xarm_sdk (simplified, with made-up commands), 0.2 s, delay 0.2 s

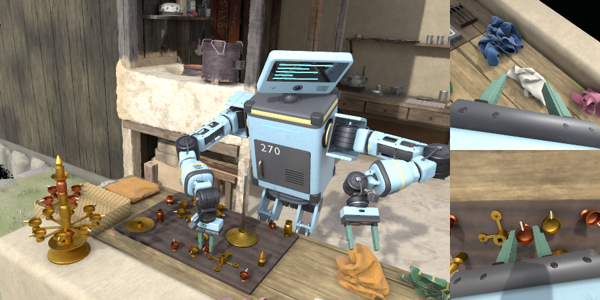R 537 -83 79, -1 0 -100, 20 -98 0, 30. L 441 444 243, 62 39 -68, 53 -85 0, 68. Base. Camera 1514 575 900, -80 -49 -34, -53 84 5
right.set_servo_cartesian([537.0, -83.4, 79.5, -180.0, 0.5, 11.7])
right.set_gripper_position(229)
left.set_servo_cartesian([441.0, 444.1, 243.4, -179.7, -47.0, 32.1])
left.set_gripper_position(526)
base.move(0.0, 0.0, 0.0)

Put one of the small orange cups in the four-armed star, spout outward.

right.set_servo_cartesian([554.0, -20.9, 62.5, -180.2, -0.2, 7.7])
right.set_gripper_position(6)
left.set_servo_cartesian([440.9, 444.1, 243.3, -179.8, -47.1, 32.1])
base.move(0.0, -0.2, 0.0)
